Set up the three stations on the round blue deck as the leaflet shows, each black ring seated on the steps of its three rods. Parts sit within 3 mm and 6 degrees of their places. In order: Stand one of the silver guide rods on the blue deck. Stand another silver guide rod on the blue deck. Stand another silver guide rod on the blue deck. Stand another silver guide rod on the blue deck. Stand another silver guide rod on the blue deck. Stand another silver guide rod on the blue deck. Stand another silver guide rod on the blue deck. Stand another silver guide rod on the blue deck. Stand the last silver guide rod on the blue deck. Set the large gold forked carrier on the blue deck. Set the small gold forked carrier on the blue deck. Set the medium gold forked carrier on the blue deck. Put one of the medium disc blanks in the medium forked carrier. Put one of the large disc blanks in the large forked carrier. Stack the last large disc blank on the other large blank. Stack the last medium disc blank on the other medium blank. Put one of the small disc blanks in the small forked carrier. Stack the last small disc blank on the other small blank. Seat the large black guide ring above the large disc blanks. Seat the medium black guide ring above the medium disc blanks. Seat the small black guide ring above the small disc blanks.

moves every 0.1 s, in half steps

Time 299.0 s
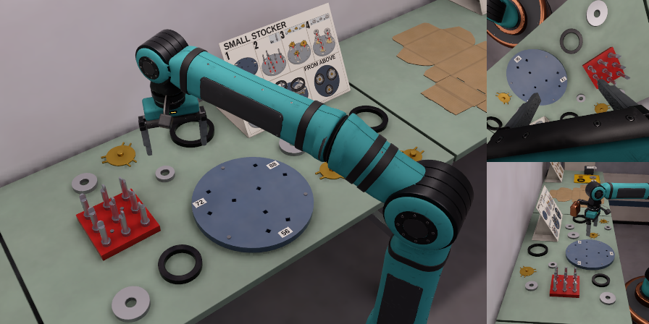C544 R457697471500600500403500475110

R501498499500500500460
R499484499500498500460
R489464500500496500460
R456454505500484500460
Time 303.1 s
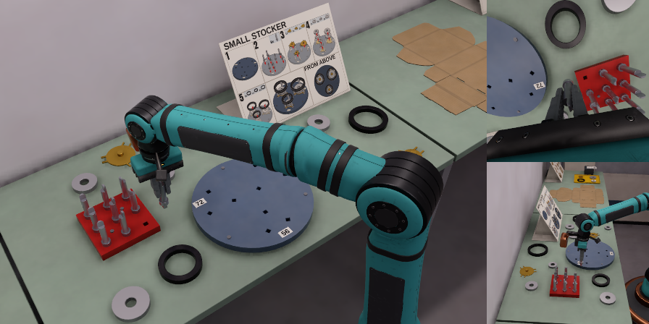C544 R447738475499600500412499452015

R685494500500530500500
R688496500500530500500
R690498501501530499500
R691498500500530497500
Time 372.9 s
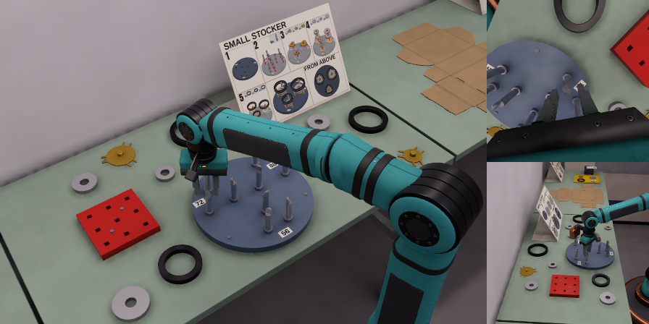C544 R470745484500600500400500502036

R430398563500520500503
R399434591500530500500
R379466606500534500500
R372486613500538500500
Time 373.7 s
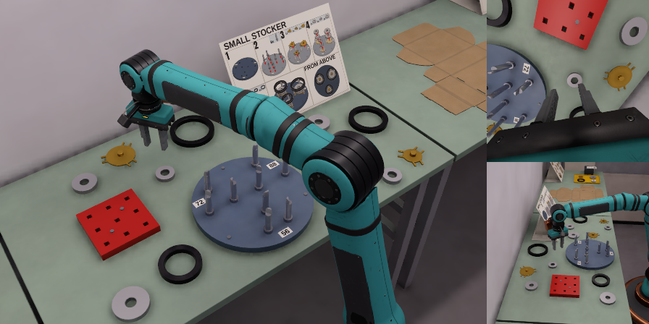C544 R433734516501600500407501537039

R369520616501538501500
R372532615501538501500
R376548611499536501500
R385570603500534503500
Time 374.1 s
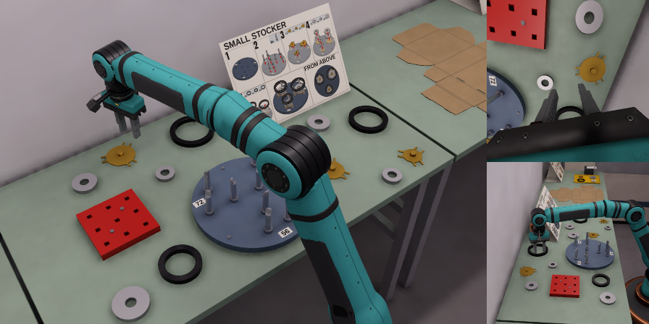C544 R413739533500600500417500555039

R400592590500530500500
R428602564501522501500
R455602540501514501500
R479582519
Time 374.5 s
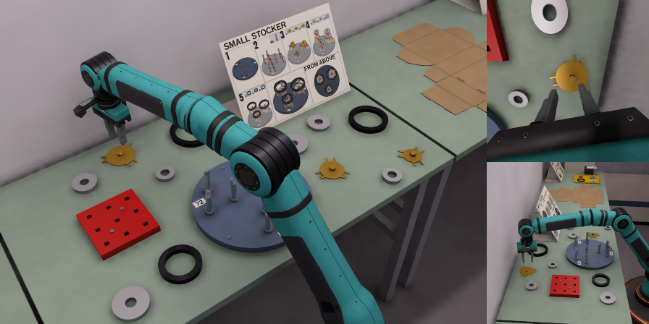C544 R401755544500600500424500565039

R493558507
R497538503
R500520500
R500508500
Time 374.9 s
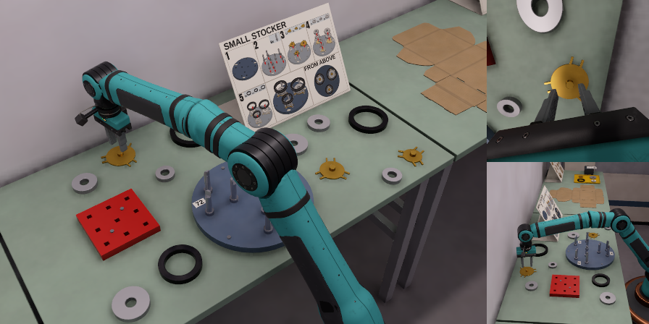C544 R400762544500600500424500565039

hold
hold
hold
R503514503
R501532507
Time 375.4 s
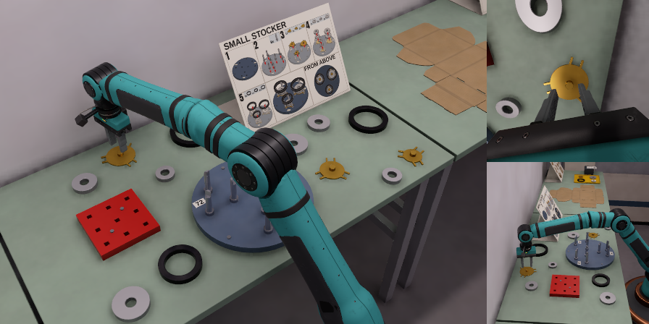C544 R400763544500600500424500565039

R501542507
R501540504
R501528501
R501518499
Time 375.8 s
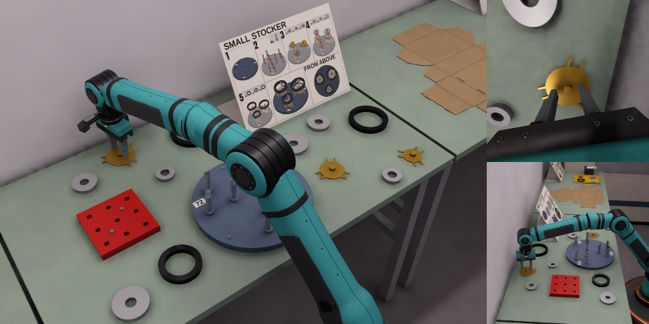C544 R400769545500600500424500565039

hold
R501502499500500500461
hold
hold
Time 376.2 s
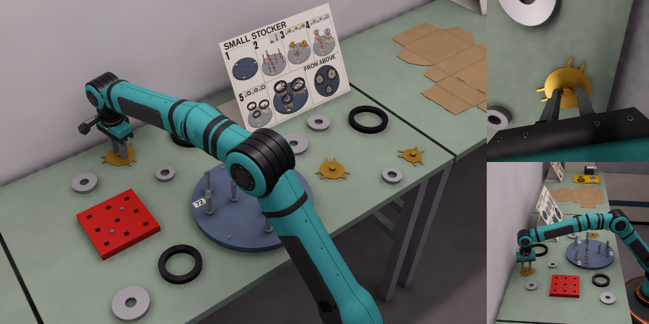C544 R400771545500600500424500565018

hold
hold
hold
R501472499
R510448496500498500500
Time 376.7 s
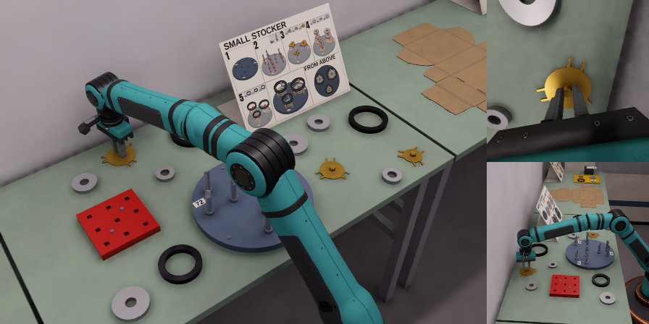C544 R400770545500600500424500565017

R542426480500492500500
R585416463500482500500
R623416450500474500500
R648418447500468500500
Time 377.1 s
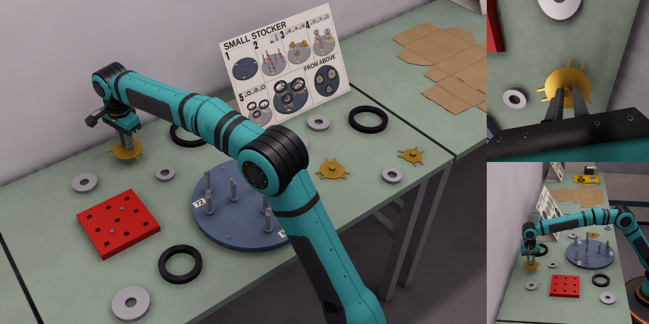C544 R410759541500600500420500559017

R655410451500468500500
R654398458500468500500
R652390465500468500500
R653388468500468500500
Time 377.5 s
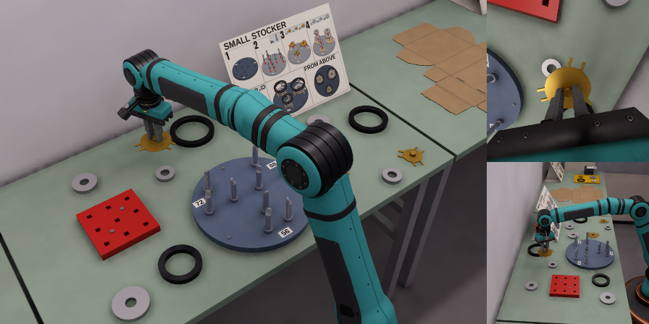C544 R434745535499600500410499544017

R661400468500468500500
R668414463500466500500
R675432459501464499500
R679446458500462497500
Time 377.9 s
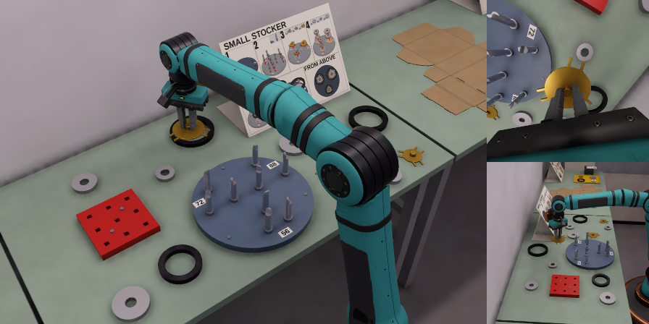C544 R459731529499600500404499527017

R682462455500462497500
R684476453499462499500
R683494451500462500500
R676512452500464500500
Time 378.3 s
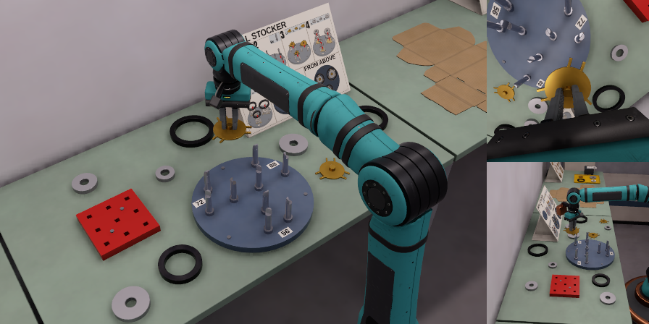C544 R488727522499600500400499506017

R647540459501470499500
R610564471501478499500
R566568481500486497500
R534558491
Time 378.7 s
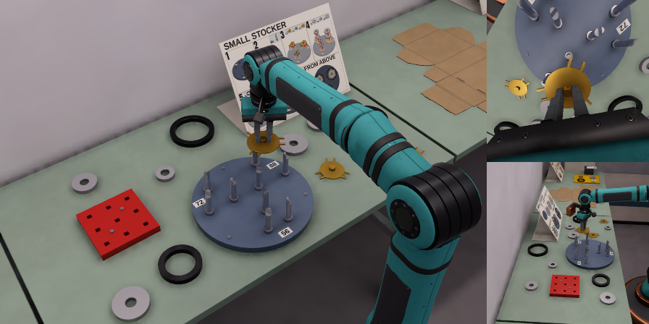C544 R507735517500600500400500492017

R513540496
R504522499
R501510499
hold
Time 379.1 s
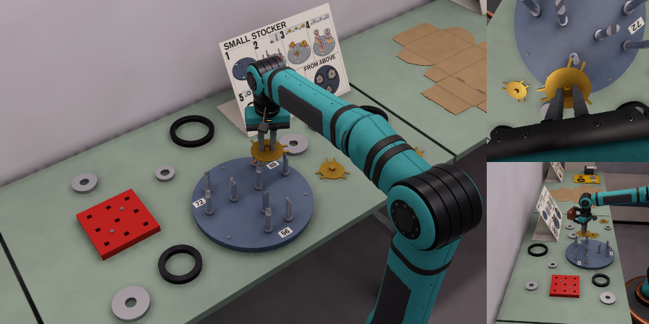C544 R509741517500600500400500491017

hold
hold
hold
R501508499
R501522499
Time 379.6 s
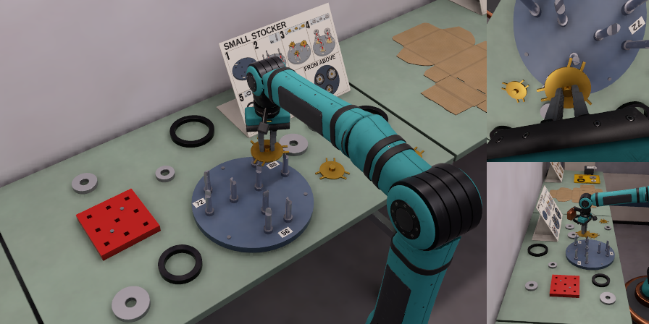C544 R509742517500600500400500491017

R501538499
R501550499
R501568499
R501582499
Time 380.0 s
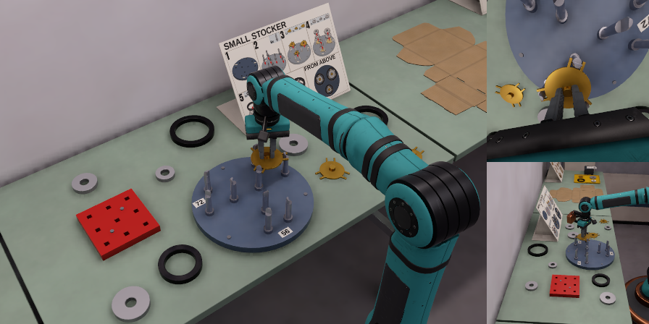C544 R509750517500600500400500491017

R501576499
R500558497
R501534496501500501500
R501518499
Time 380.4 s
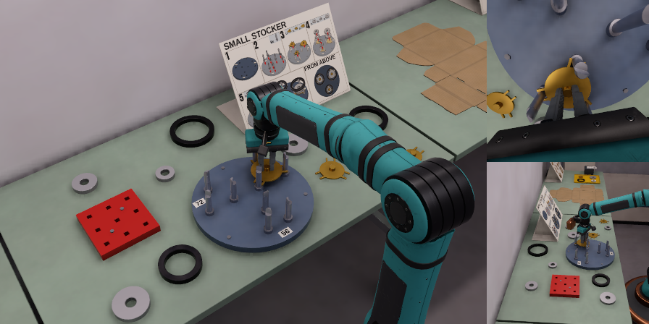C544 R509760517500600500400500491017

R501508499
R501502499
hold
hold
R501500499500500500514
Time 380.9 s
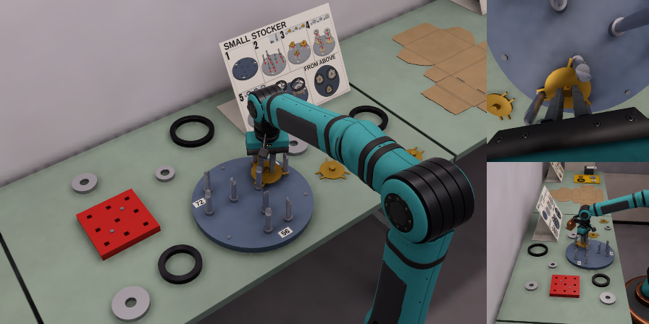C544 R509762517500600500400500491017

R501500499500500500506
hold
hold
R501484499
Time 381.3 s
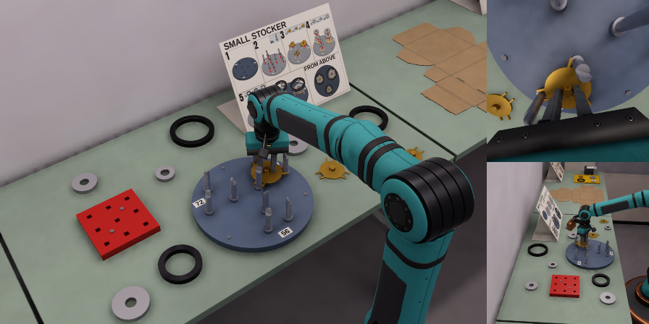C544 R509762517500600500400500491023

R501460499
R504422499
R508382500
R531358505500502500500
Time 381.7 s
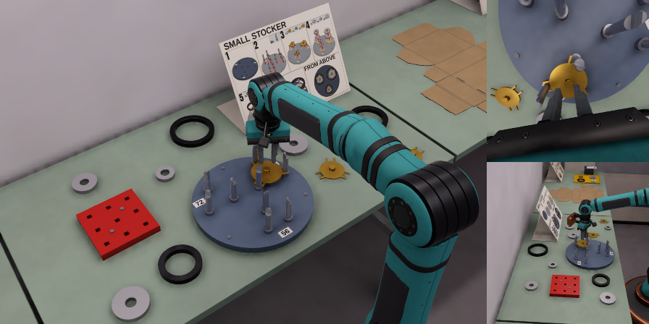C544 R510750517500600500400500491023

R564352512
R603378520500504500516
R640418526500506500500
R666454531500508500500
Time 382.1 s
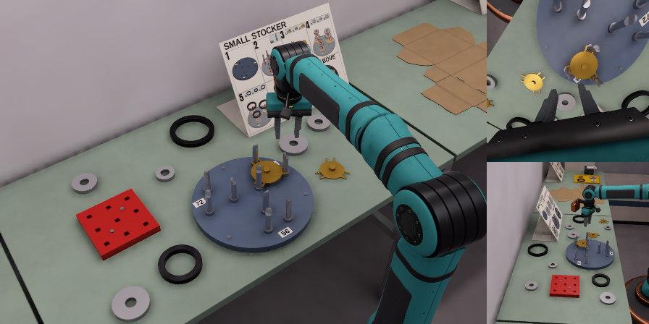C544 R525732521499600500400499493039

R678480535499508499500
R683494537499508499500
R686498537500508497500
R687500535500508497500
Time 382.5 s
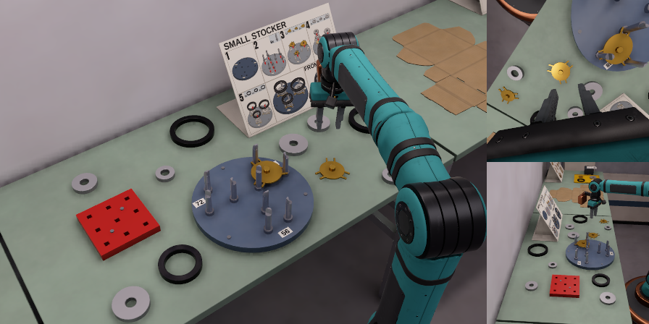C544 R554730527499600500400499498039

R687504535500508497500
R686510537500508497500
R686518537501508499500
R683528537501508499500
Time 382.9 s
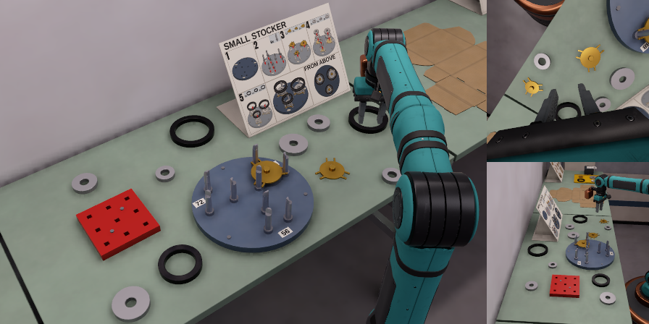C544 R582732533499600500400499503039

R680542534500508497500
R670566533500508497500
R654592529500508497500
R625612525
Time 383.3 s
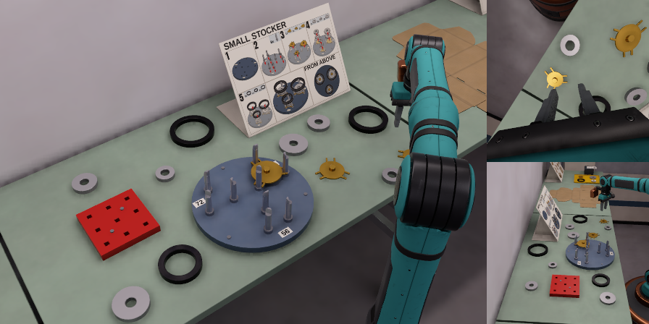C544 R608742539499600500400499507039

R586620515500504497500
R551610508
R524588501
R508560500
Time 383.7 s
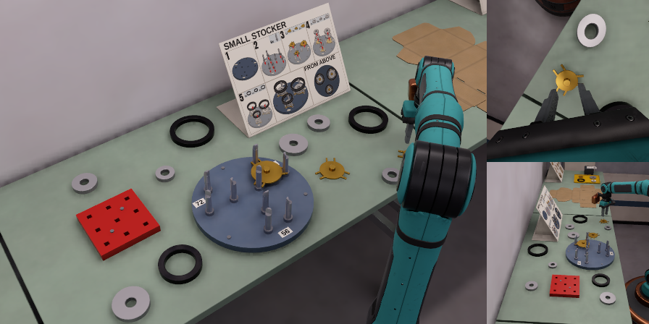C544 R617759540499600499400499508039

R503536497501500499500
hold
R500508497
hold
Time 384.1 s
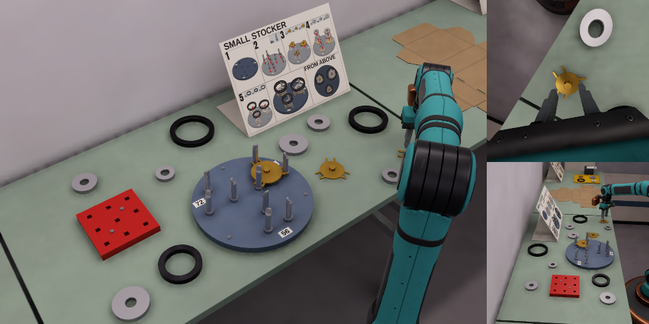C544 R617762540500600500400500508039

hold
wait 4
R494498497
hold
hold
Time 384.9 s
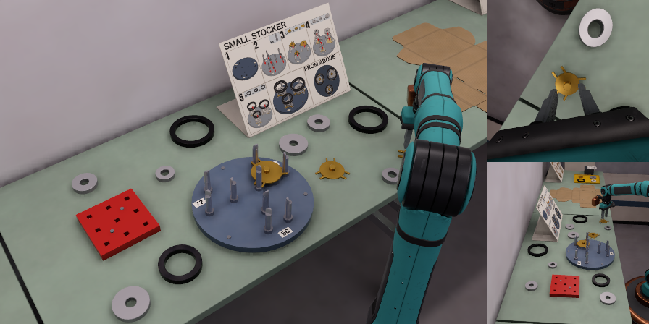C544 R617763540500600500400500508039

hold
hold
R500514500
R500532503
R500542503
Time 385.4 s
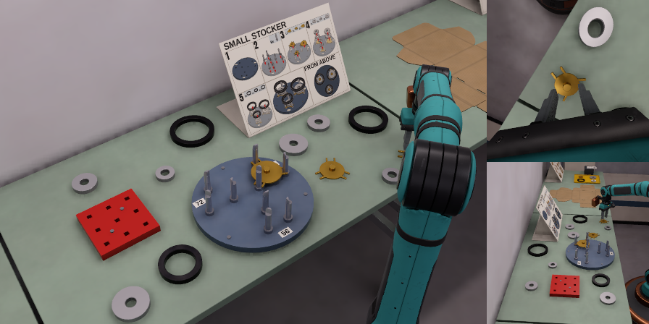C544 R617765541500600500400500508039

R501538501
R500528500
R500516497
R497508497
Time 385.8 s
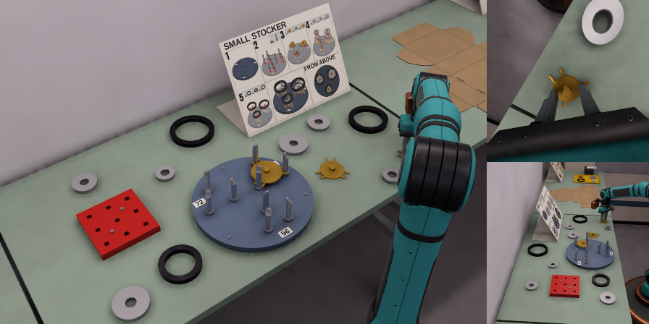C544 R617770541500600500400500508039

R499502499500500500461
hold
hold
hold
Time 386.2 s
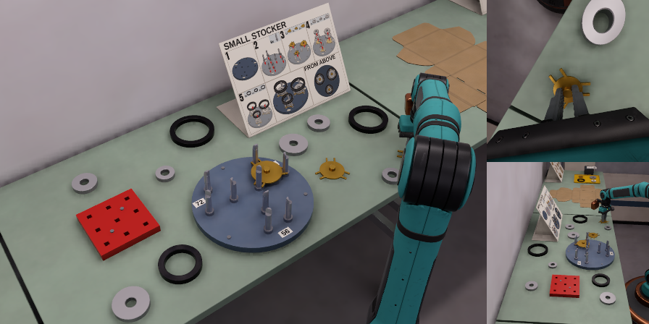C544 R617771541500600500400500508017

hold
hold
R500474497
R497446497
R490404493501502499500
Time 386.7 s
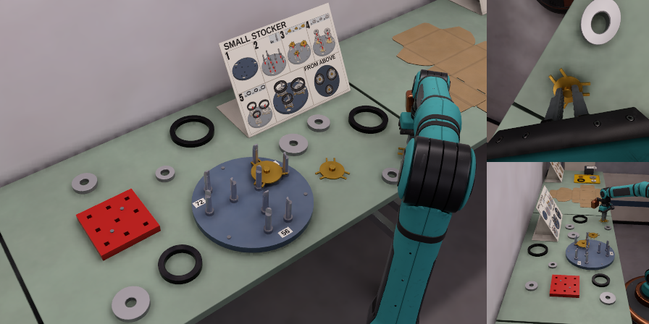C544 R617767541500600500400500508017

R479370485501504499500
R457352472500508500500
R435352458500512500500
R406368441500516500500
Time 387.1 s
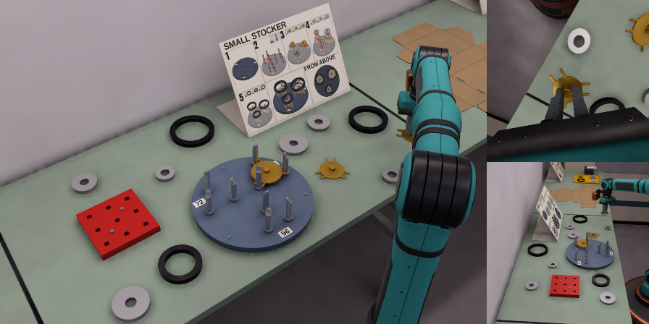C544 R610745537500600500401500513017

R386388427500520500500
R369412416499524501500
R358434411499526501500
R352456408499528501500
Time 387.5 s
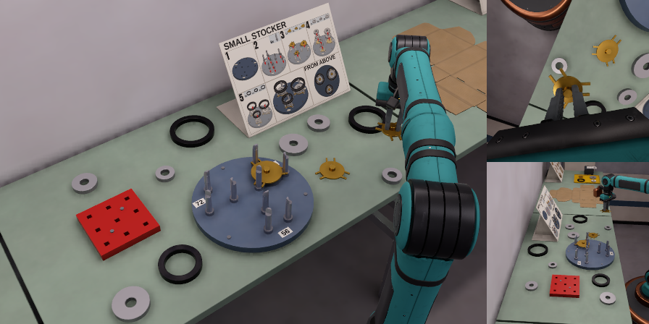C544 R590731524501600500403501526017

R349470405499528501500
R348484404500528503500
R347490402501528501500
R345496401501528501500
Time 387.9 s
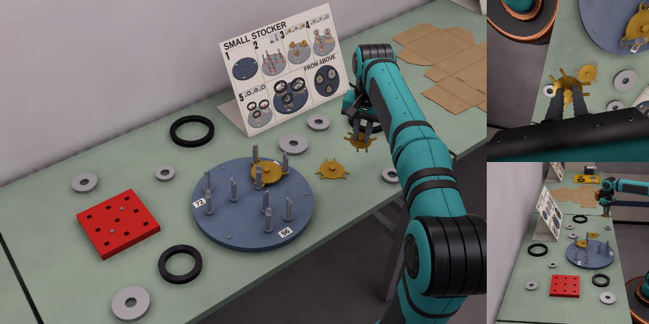C544 R566729510501600501408500540017

R345498401499530501500
R347500402499530501500
R347502402499530501500
R347500402500528503500
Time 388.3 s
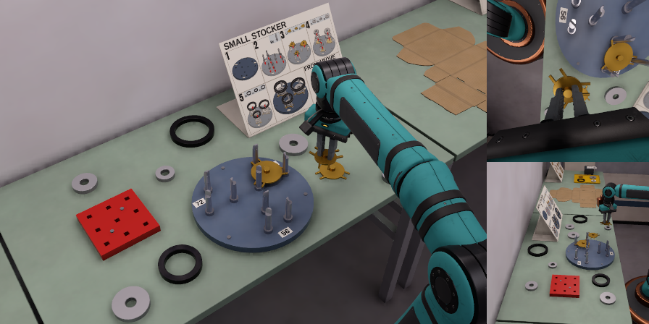C544 R542729494501600501416501555017

R347502402500528503500
R348502404500528503500
R355510408497528503500
R391534429497520503500
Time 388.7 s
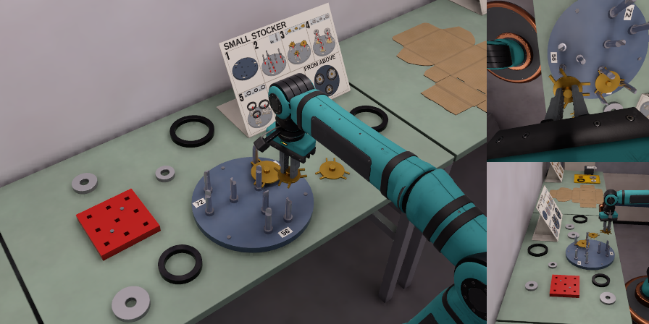C544 R519730480501600501425500567017

R430558454497512503500
R467566476499506501500
R486556489
R496538496
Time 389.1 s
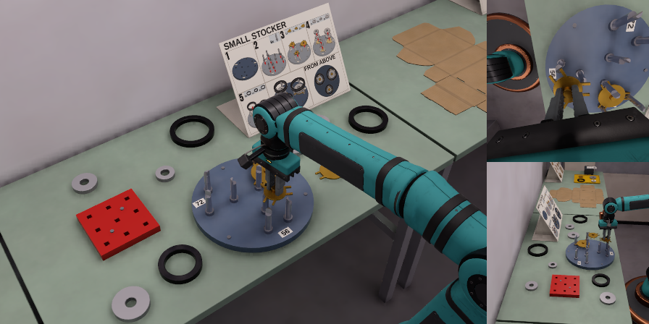C544 R513739476500600500428500569017

R497522497
hold
hold
hold
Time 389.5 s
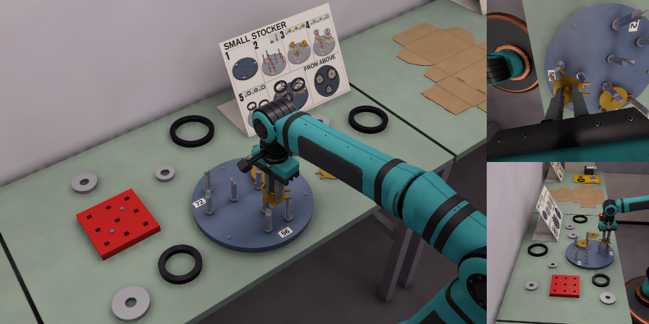C544 R512741476500600500428500569017

R501498499
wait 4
R503498500
hold
hold
hold
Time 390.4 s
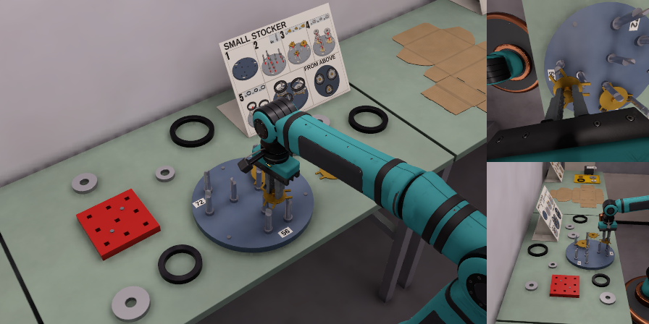C544 R513741476500600500428500569017

hold
R501508496
R501522496500502500500
R501538496
R500552497
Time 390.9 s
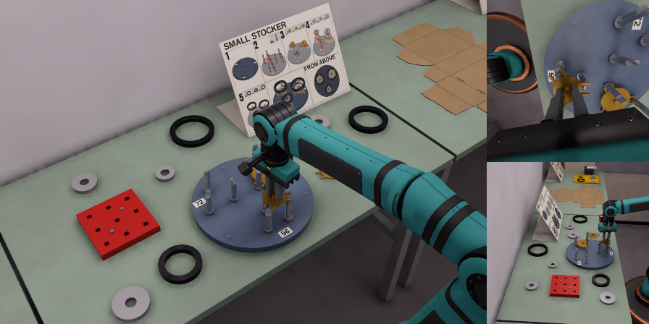C544 R513744476500600500428500570017

R500570497
R500584497
R500576497
R501560499
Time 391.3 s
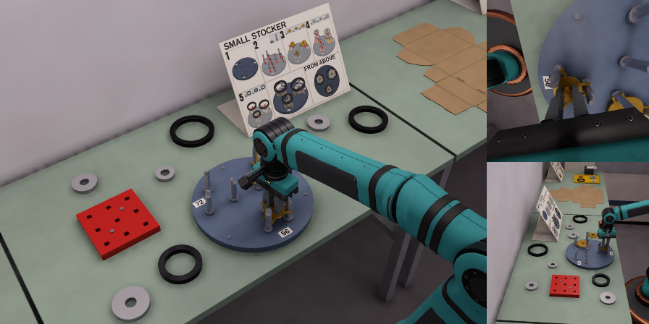C544 R512757476500600500429500570017

R501536499
R501522499
hold
hold
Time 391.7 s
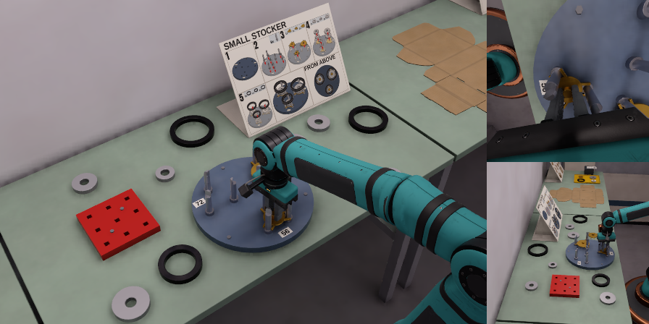C544 R512762476500600500429500570017

hold
R501500499500500500514
R501500499500500500507
hold
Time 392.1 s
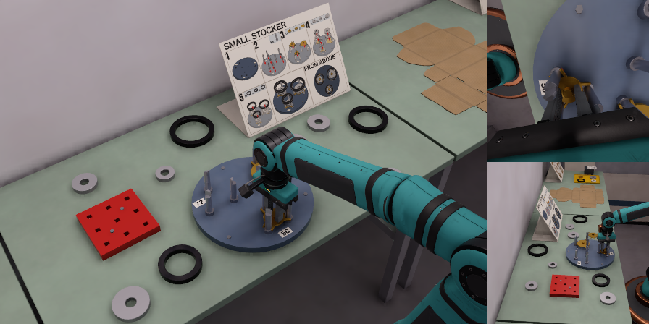C544 R513762476500600500429500570024

hold
R500494497
R500476497
R501450499
R500412500
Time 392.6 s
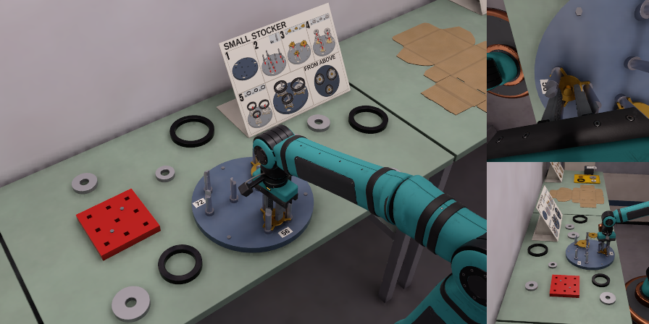C544 R512759476500600500429500570024

R504380504
R517358520
R537358539500500500515
R566388570
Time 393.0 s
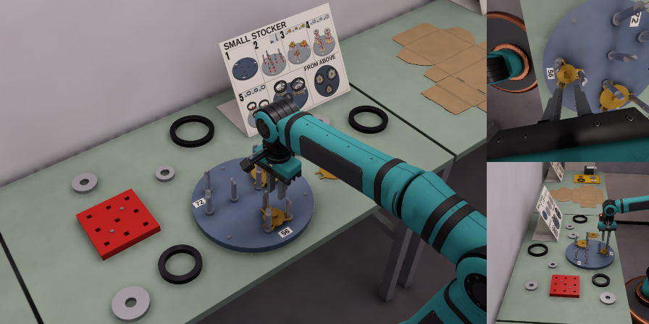C544 R515740478500600500429500570024

R587428597
R604466617
R613492625
R615510628
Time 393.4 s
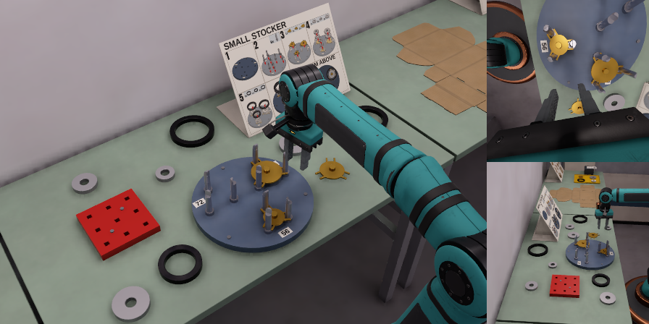C544 R529731495499600499429500570039

R615526628
R613544625
R608564618
R597588604
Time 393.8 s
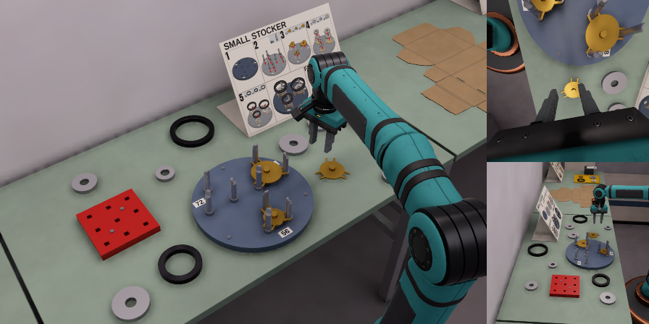C544 R546737515499600499429500570039

R581608586
R557614559
R534608534
R517586514
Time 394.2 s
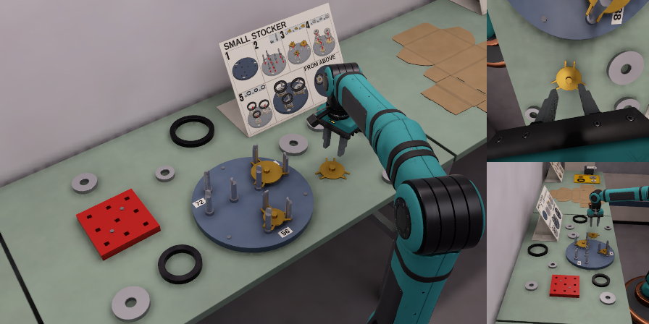C544 R556753526500600499429500570039

R507562504
R503538500
R500522500
hold
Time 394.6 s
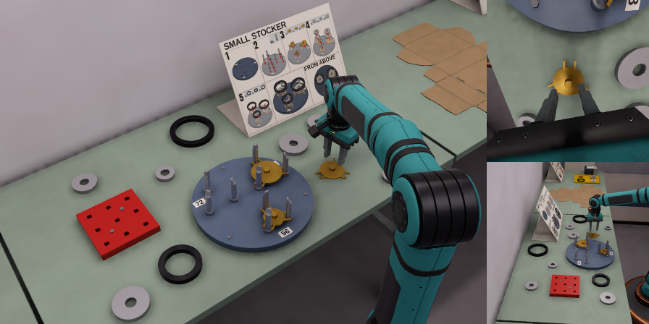C544 R557762527500600500429500570039

R500504500
hold
hold
hold
R499516499
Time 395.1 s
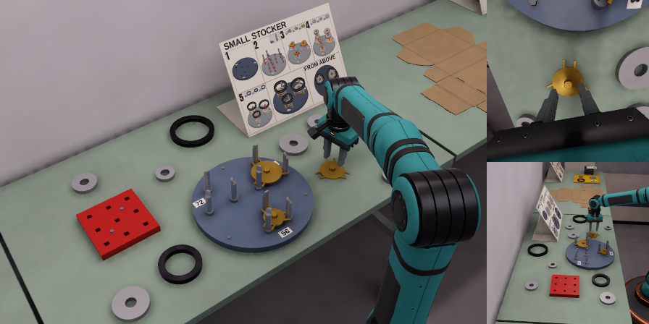C544 R557762527500600500429500570039

R499534499
R499544499
R499540499
R500530497
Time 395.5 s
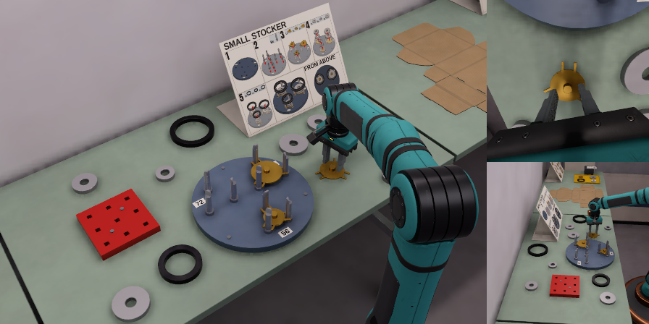C544 R557768527500600500429500570039

R500518497
hold
R501502499500500500461
hold
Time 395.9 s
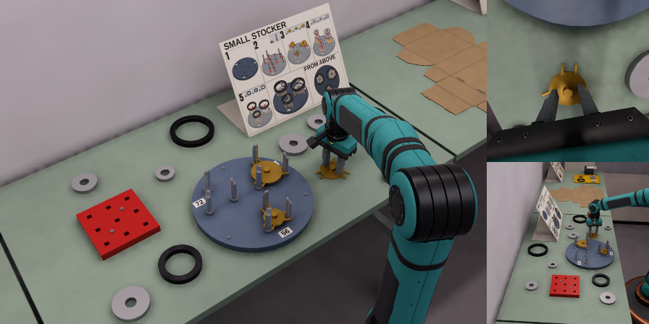C544 R557771527500600500429500570026

hold
hold
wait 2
R499476499
R499450499
